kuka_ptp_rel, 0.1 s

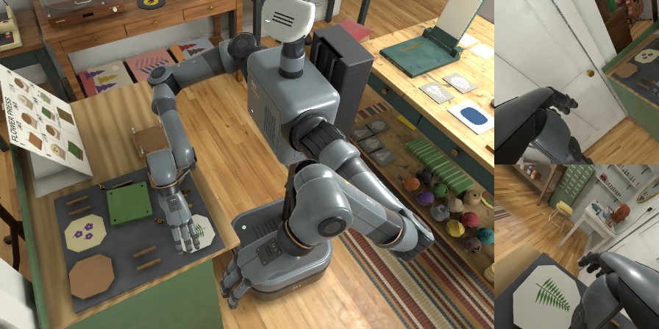R joints 67 31 -71 108 72 -54 -4, 453 157 64, 5 2 -100, -2 100 2, 96, tips 17 -26 116, 30 118 115, 6 120 117, -19 120 114. L joints -27 79 72 122 96 -98 17, 371 480 367, 0 0 -100, -100 0 0, 96, tips 17 13 122, 29 -106 123, 6 -107 125, -18 -107 121. Torso joints 647. Base. Camera 494 723 1046, -25 -57 -78, -92 40 0

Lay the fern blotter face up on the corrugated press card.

R: PTP_REL {A1 -0.88, A2 -0.06, A3 -0.82, A4 0.50, A5 -1.52, A6 0.53, A7 0.66}
